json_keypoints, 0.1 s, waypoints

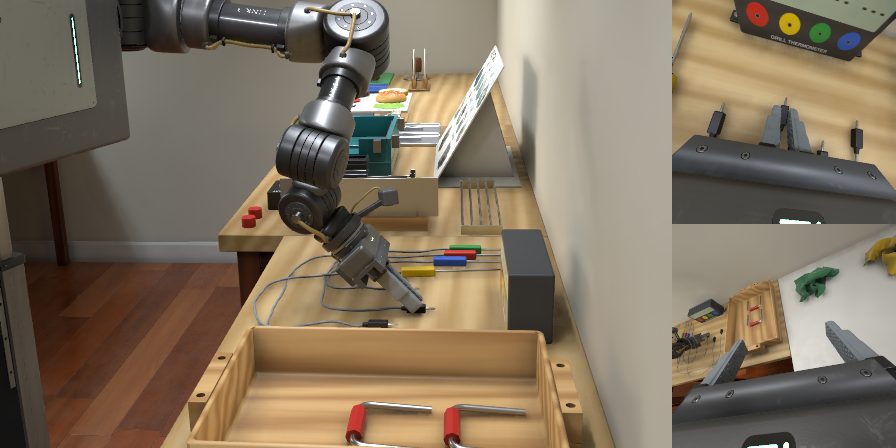R 477 -434 324, 72 39 -58, 35 -92 -18, 110. L 569 249 19, 65 25 -72, 36 -93 0, 11. Camera 1069 -875 513, -46 84 -29, 88 47 -4
{"right": {"points": [390.4, -479.9, 393.5, 454.1, -373.7, 336.1, 499.2, -493.3, 312.1]}, "left": {"points": [491.7, 218.9, 105.2, 574.8, 234.9, 18.8, 563.7, 263.5, 18.8]}}

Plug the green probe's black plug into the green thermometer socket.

{"right": {"points": [390.3, -479.6, 393.7, 454.0, -373.5, 336.2, 499.1, -493.1, 312.3]}, "left": {"points": [491.2, 218.5, 124.6, 573.0, 239.6, 38.8, 565.6, 258.7, 38.9]}}
